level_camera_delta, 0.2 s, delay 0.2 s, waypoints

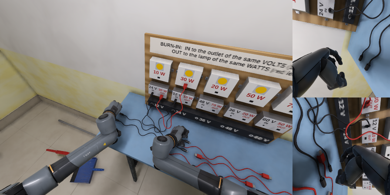R 209 666 332, 69 72 -3, 23 -19 96, 12, tips 18 27 107, 26 66 109, 6 44 75, -13 40 67. L -206 613 484, -50 73 47, -51 19 -84, 12, tips 17 -26 108, 26 -66 109, 6 -43 75, -13 -40 67. Base. Camera 725, 0 72 70, 100 0 0

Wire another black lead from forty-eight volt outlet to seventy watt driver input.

R526513505500533498501t500500500i500499500m500500500r500500500 L525548544502476501501t500500500i501500500m500501500r500500500 B500500500
